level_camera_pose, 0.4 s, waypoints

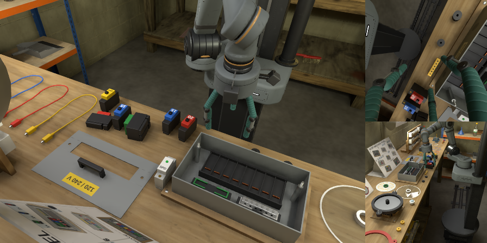R 145 470 532, 7 99 15, 67 6 -74, 104. Camera 1401, 2 66 75, 100 -3 0
R536617383507599515567506426104

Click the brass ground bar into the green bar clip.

R536629383508599515555508417104
